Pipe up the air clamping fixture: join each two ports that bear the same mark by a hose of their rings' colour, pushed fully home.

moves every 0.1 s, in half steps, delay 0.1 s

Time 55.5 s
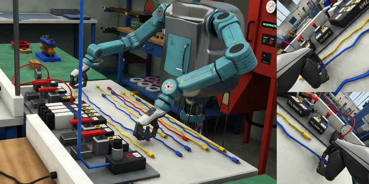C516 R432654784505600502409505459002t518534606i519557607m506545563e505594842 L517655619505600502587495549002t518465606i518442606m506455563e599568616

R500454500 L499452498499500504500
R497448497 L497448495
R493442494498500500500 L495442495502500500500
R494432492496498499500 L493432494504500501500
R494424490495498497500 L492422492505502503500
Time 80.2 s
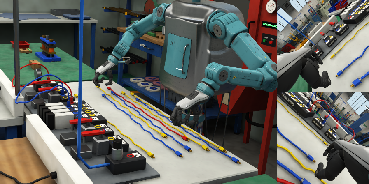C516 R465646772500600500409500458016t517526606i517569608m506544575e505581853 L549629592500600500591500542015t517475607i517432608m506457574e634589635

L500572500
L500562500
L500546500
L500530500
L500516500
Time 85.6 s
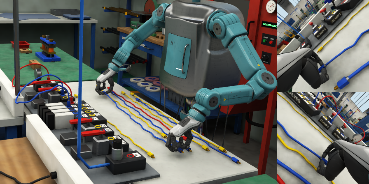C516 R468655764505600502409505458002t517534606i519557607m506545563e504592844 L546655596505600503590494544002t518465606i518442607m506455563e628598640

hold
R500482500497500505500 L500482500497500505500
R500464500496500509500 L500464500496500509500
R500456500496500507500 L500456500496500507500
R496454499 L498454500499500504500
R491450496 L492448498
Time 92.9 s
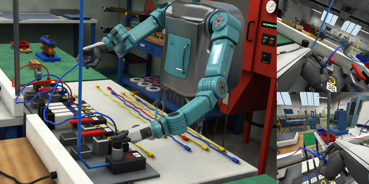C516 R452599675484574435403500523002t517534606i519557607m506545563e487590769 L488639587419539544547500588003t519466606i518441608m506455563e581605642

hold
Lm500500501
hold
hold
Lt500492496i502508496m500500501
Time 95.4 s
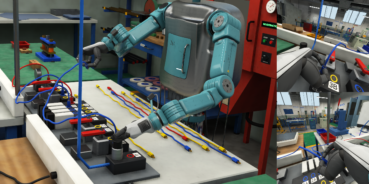C516 R452599675484574435403500523002t517534606i519557607m506545563e487590769 L488639587428557539547500588006t520468607i520439608m506455563e586604639

L498484501485500471500i499498500m500501502
L498486501486500474500t499500500m500501506
L498490500492500483500t498500500i498499500m500501508
Lm500501507
Li499500500m500500505
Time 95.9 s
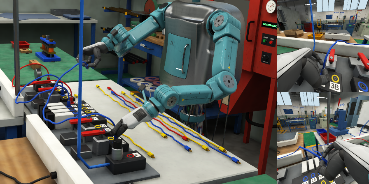C516 R452599675484574435403500523002t517534606i519557607m506545563e487590769 L488636587443576531547500588009t519470607i518436608m506457569e587600635

Lm500500503
Lm500499502
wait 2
L500500502t500495500i501505500m500500501
L497500503
Li501505500
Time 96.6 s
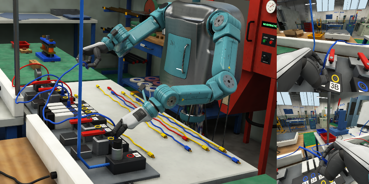C516 R452599675484574435403500523002t517534606i519557607m506545563e487590769 L488636587443576531547500588006t518468607i518438608m506457574e587600635

Li500505500
Li500505500
Lt499498500i500505500
Lt499498500i500500499
Lt500497499
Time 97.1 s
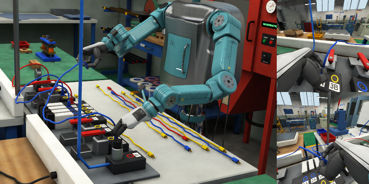C516 R452599675484574435403500523002t517534606i519557607m506545563e487590769 L488636587443576531547500588000t518464607i518444609m507457574e587600635

Lt500496499i500499499
L502500499
L503504497t500496500
L503508495t501496498i501505498m500500499
L502514499t502488492i503513493m500500497
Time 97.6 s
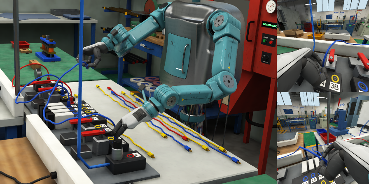C516 R452599675484574435403500523002t517534606i519557607m506545563e487590769 L488636587443576531547500588000t518462607i518442608m507457574e587600635

L502520500t503480485i505520486
L502526500t503475481i505524482m500500497
L501532502m500500497
L501534504i505523483m500500497
L503536505t501477482i505522484m500500497
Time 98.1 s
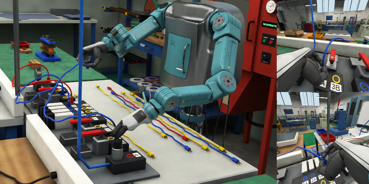C516 R452599675484574435403500523002t517534606i519557607m506545563e487590769 L488637586442576530547501588000t521461606i519443607m507456570e587600635

L505536505m500500497
L505538505
Lt501478484i505522485m500500497
hold
Li505522486m500500497
hold
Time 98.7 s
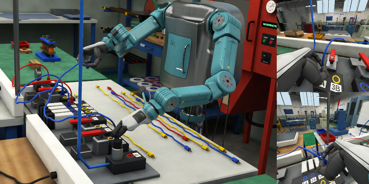C516 R452599675484574435403500523002t517534606i519557607m506545563e487590769 L488638586441575530547502588000t522460604i519444606m507456566e586600635

hold
L507526506m500499499
L506518508
L506514510
L505514512
L506520510
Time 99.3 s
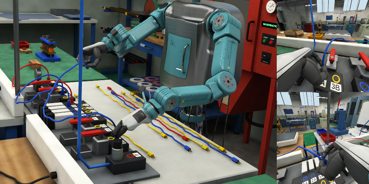C516 R452599675484574435403500523002t517534606i519557607m506545563e487590769 L488638586442576530547501588000t521460605i519444606m507455563e587601635

L504526507i505522485
L504532507
L504538507
L504540507
L505540505
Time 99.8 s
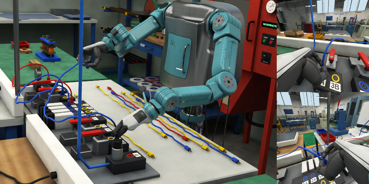C516 R452599675484574435403499523002t517534606i519557607m506545563e487590769 L488638587441575530547502588000t521460605i519444606m507455563e587601635

L507534506
hold
hold
L505524503
L503514503
L501506502
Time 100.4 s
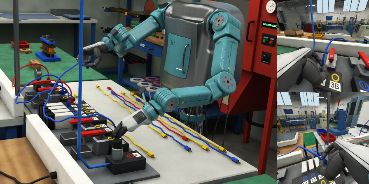C516 R452599675484574435403500523002t517534606i519557607m506545563e487590769 L488639587442576530547501588000t521460605i519444606m507455563e587601635

L502498500
L500498500
Lt501477483i505522484
L501498502
hold
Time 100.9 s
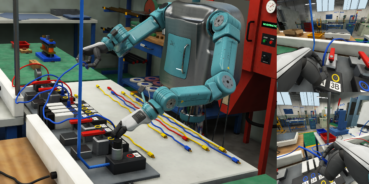C516 R452599675484574435403500523002t517534606i519557607m506545563e487590769 L488638587443576531547500588000t521460606i519444607m507455563e586601635

Lt501477482i505523483
hold
Rt502511495i501490495
Li505522484
Lt500486491i503514490m500500503
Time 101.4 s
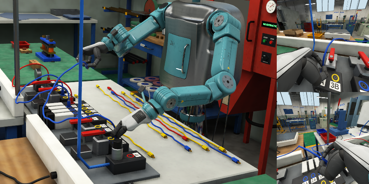C516 R452599675484574435403500523002t517534606i519557607m506545563e487590769 L488638587443576531547500588000t521460606i519444607m507455563e587601635

Lt498501498i500499498m500502507
Lt497512500i499489500m500501507
Lt496516502i498487501m500500505
Lt497515502i498489501m500500506
Lt499506500i499496500
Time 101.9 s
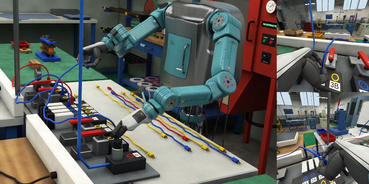C516 R452599675484574435403500523002t518534606i519557607m506545563e487590769 L488638587443576531547500588008t518469606i518435607m507457570e587601635

hold
Li500501500
Lt500499500
L502500499
L510492494
